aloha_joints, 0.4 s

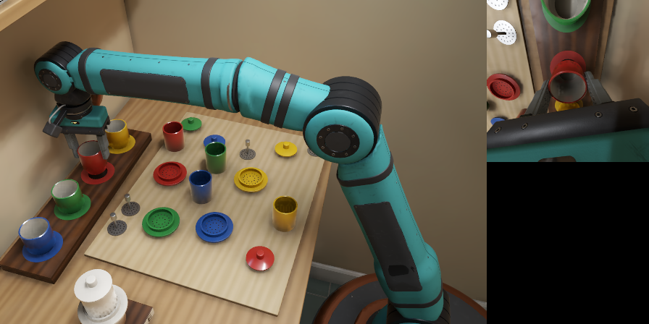R joints -17 22 73 0 85 77, 840 237 91, 0 0 -100, 87 50 0, 57. Camera 125 653 768, 41 -60 -69, -83 -56 0
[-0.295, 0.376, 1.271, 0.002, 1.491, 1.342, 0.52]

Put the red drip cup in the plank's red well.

[-0.296, 0.377, 1.290, 0.002, 1.471, 1.342, 0.47]
